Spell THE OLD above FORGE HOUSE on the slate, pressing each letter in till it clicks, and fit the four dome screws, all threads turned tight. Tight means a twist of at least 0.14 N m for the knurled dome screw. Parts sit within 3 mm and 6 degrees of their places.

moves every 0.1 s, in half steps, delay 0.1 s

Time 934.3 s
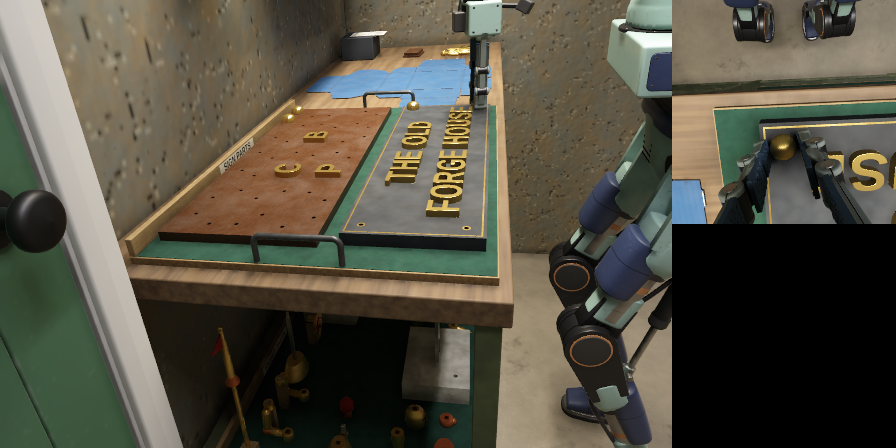C527 R565576526500600500501500400031e603428512

R500500500500394500500
R500500500500390500500
R500500500498390499500
R500500500497390501500
R499502502499390502500
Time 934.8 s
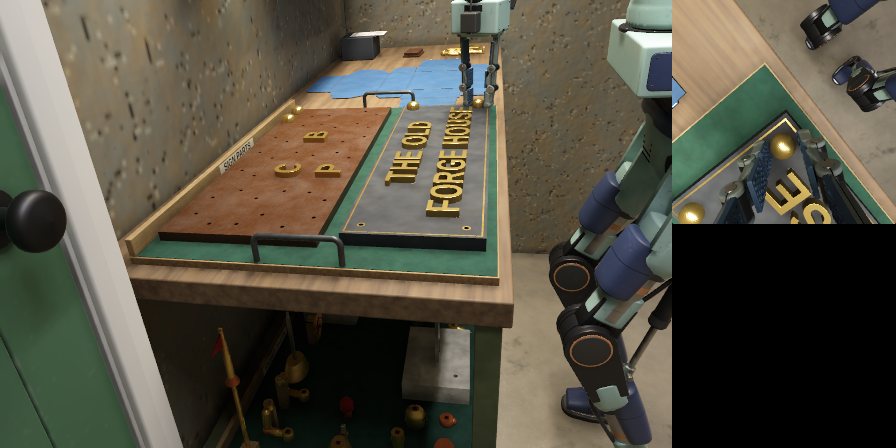C527 R565576526500600500584500446031e605428518

R500502500502390501500
R500500500500404500500
R500500500500426500500
R500500500499466502485
R501500498500514500500
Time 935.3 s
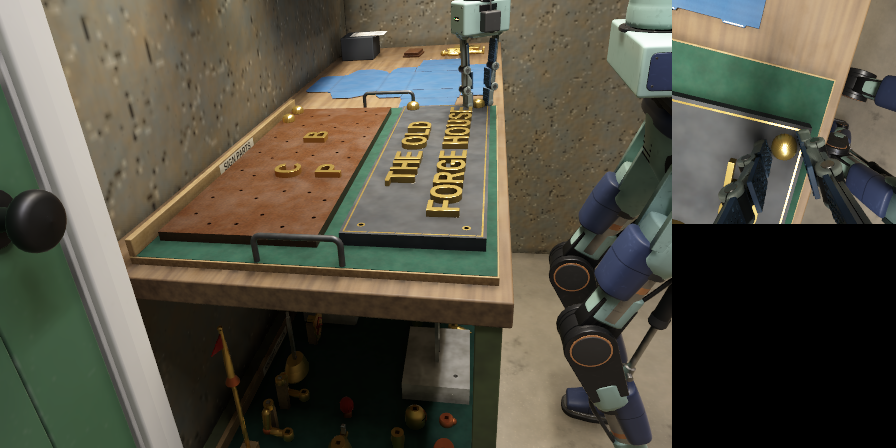C527 R565576526500600500596500527031e608429525

R500500500500558500500
R500500500500588500500
R500500500500606500500
R500500500500608500500
R500500500498610499500
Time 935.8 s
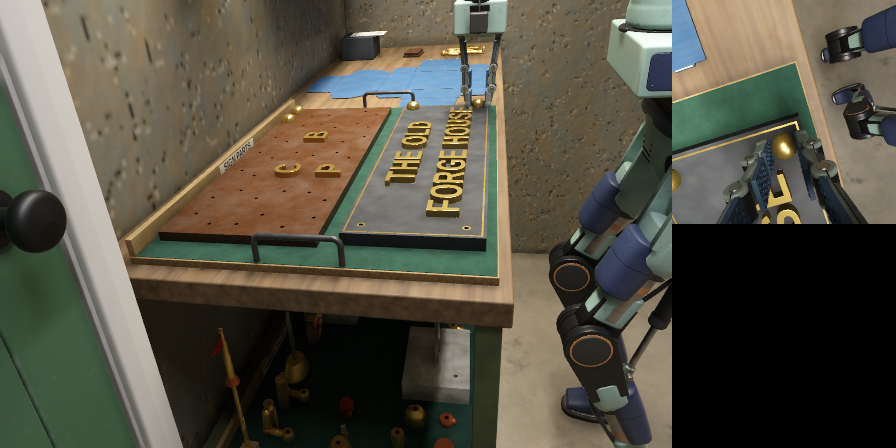C527 R565576526499600500592501460025e606428521

R500500500499610497500
R500500500501610498500
R500498500499612497500
R501498498498596499500
R501498498498574499500
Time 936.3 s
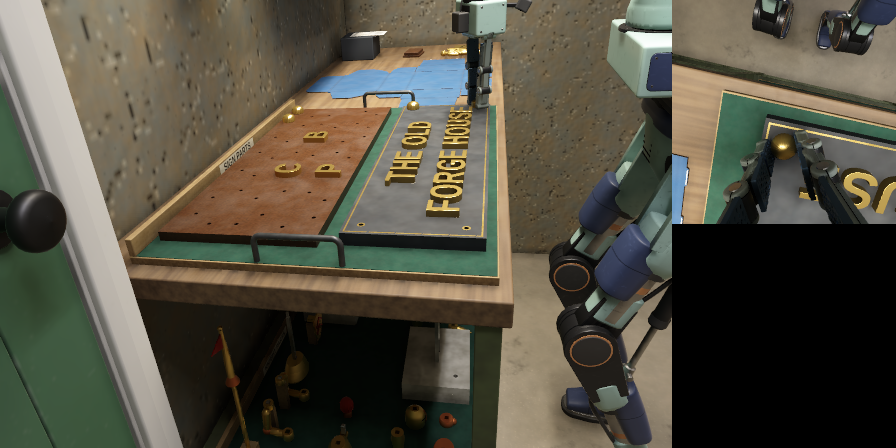C527 R565576526499600500513500401025e603428514

R501498498498534499510
R501498498500488500506
R500498500500444500500
R499500502498410499500
R500502500498396499500
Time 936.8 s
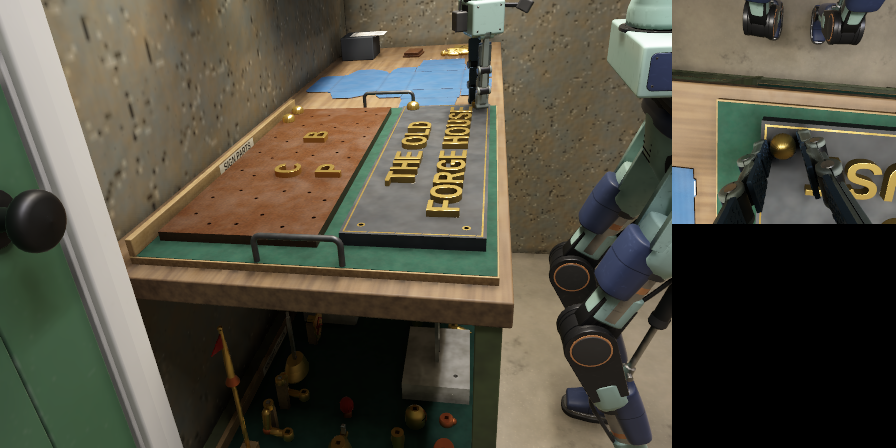C527 R565576526499600500518500402031e603427513

R500502500500392500500
R500500500499390502500
R500500500499388502500
R502500501500388500500
R501500498500390500500
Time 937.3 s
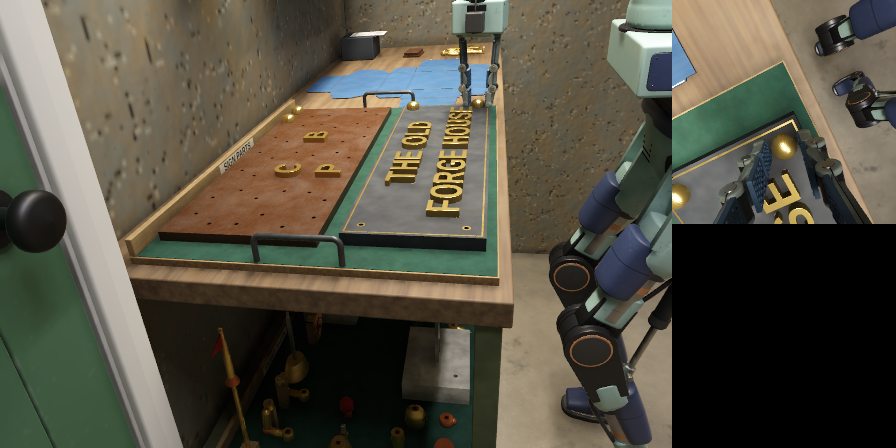C527 R565576526499600500589500455031e606428520

R500500500499402502500
R500502500499426502500
R500502500500466500485
R500500500500514500500
R500500500500556500500
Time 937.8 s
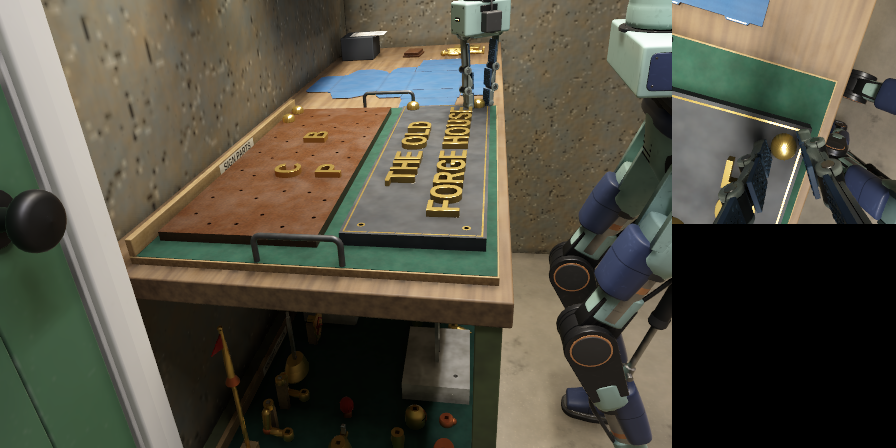C527 R565576526500600500597500526029e608429526

R500500500500588500500
R500500500501606498500
R500498500501610498500
R500498500500612500500
R500498500500610500500
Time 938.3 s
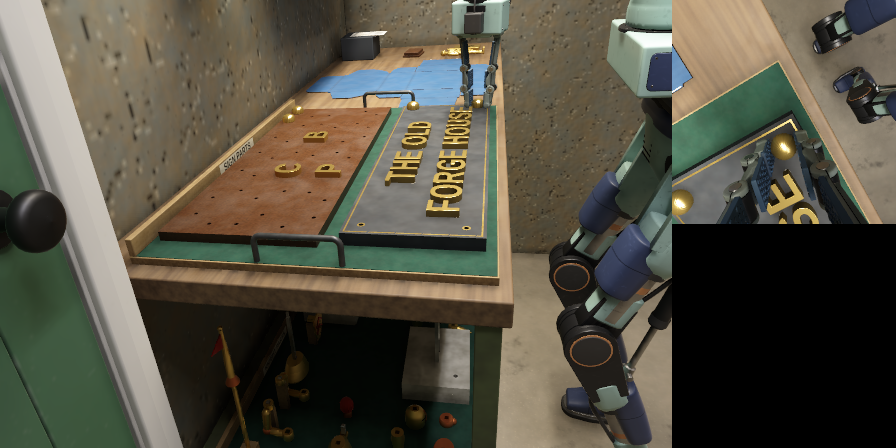C527 R565576526499600500587501450025e605428520

R500498500501610498500
R500498500499608497500
R500498500498598499500
R501498498498574499500
R501498498498534499510
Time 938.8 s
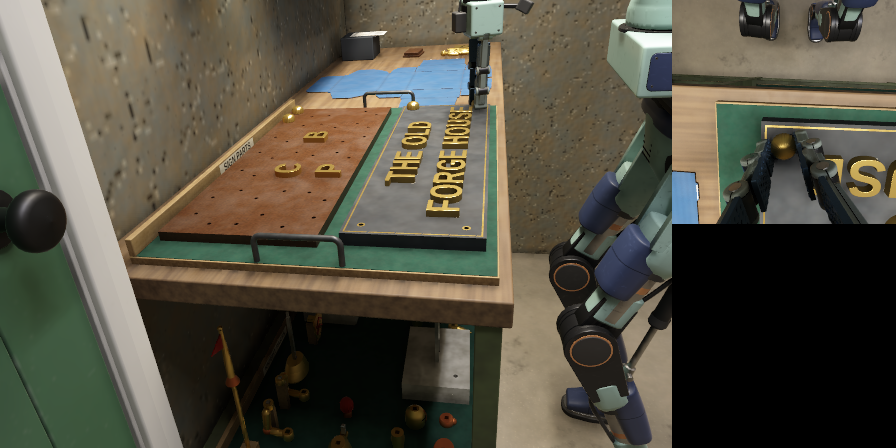C527 R564576526499600500498500400025e603428513

R501498498498486499506
R501498498500442500500
R501500503500410500500
R502500501500394500500
R500500500500392500500
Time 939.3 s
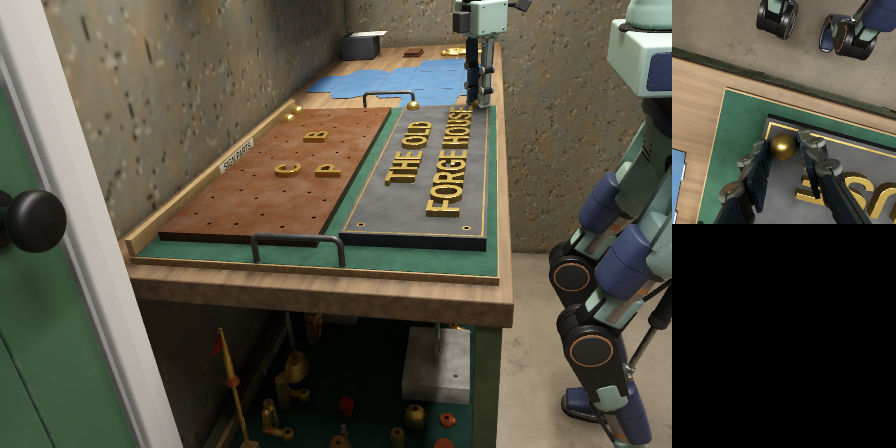C527 R565576526499600500537500407031e603428514

R500500500500390500500
R500502500500390500500
R500502500500388500500
R500500500500390500500
R500500500499404502500
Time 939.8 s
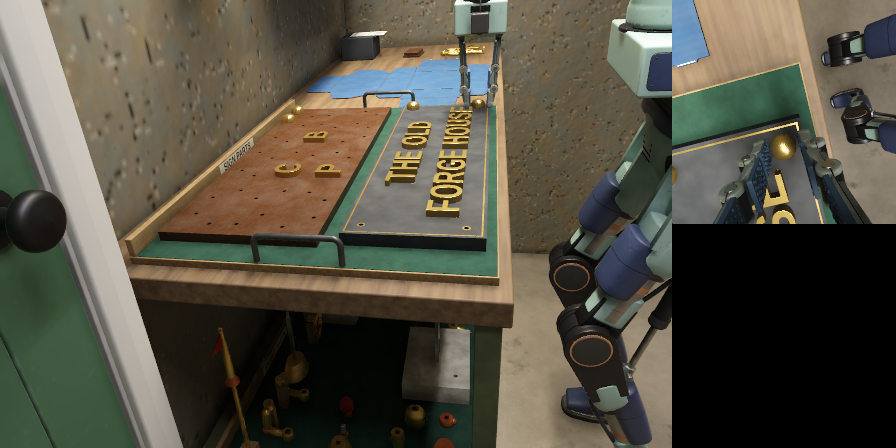C527 R565576526500600500599500485031e606429521

R500500500499426502500
R500500500500466500485
R500500500500512500500
R498500499500556500500
R500500500498590499500
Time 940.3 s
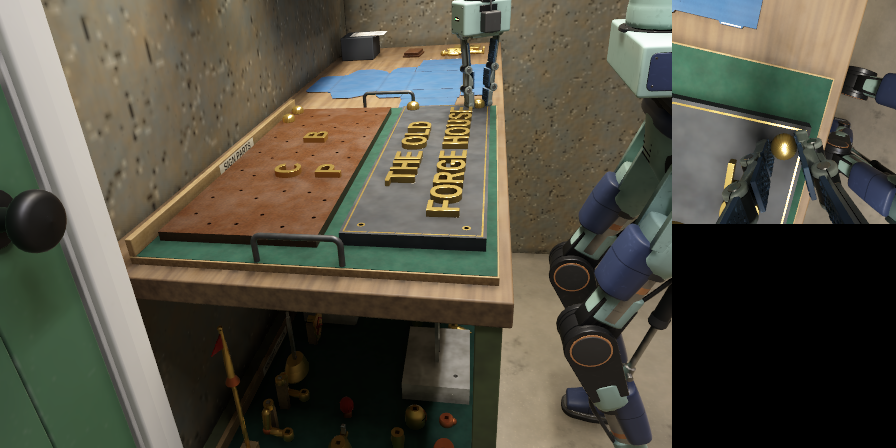C527 R565576526499600500599501517026e608429525

R500500500498608499500
R500500500501610498500
R501500498501610498500
R500500500501612498500
R500500500499610497500
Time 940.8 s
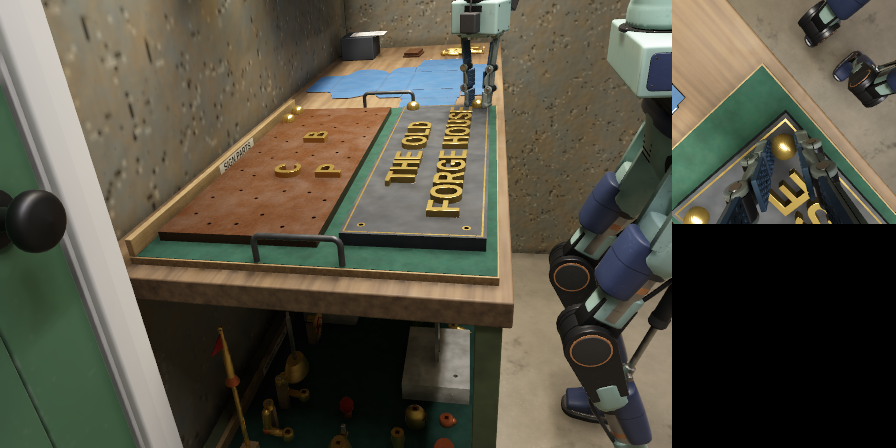C527 R565576526499600500567501426025e605428518

R500498500498610499500
R501498498498598499500
R501498498498574499500
R501498498498546499500
R501498498498520499500
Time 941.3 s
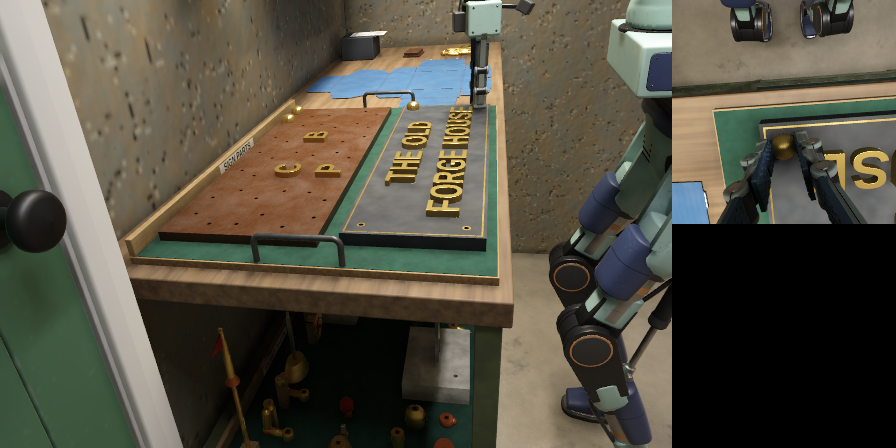C527 R565576526499600500489500401025e603428512

hold
hold
R501498498498500499510
R501498498498500499506
hold
hold
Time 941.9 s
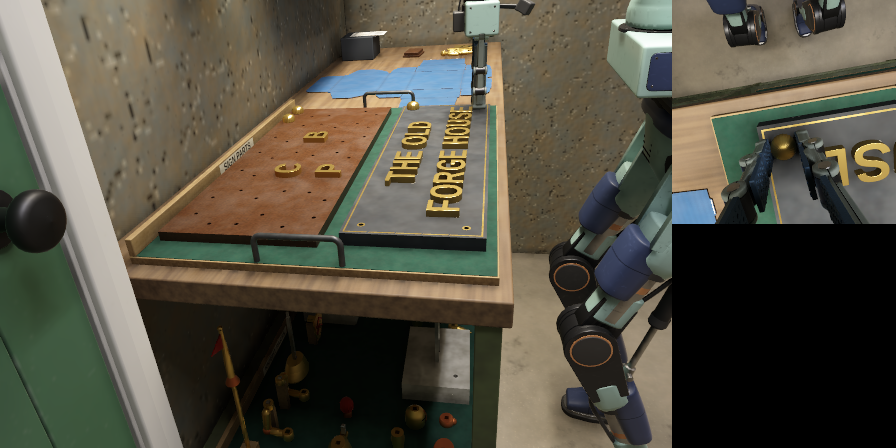C527 R565576526499600500483500401028e602428511

R499500502500486500500
R500502500500466500500
R500502500500440500500
R500500500500412500500
R500500500500394500500
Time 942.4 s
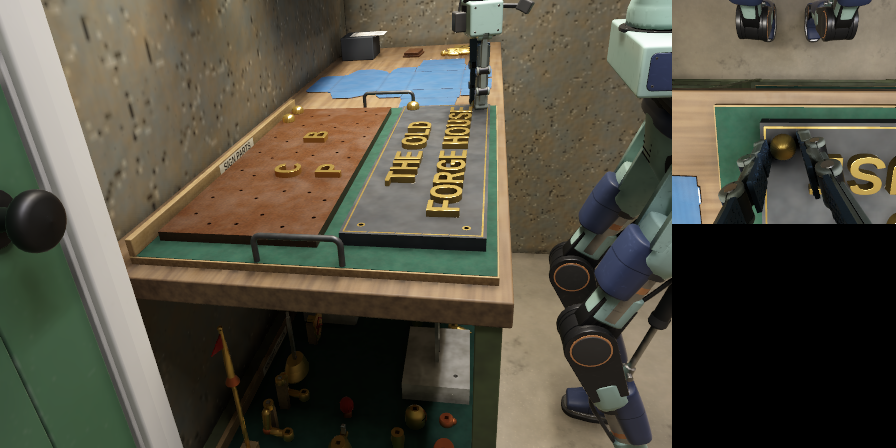C527 R565576526499600500501500400031e603428513

R500500500500390500500
R500500500499390502500
R500500500499392502500
R500500500500388500500
R500500500500390500500
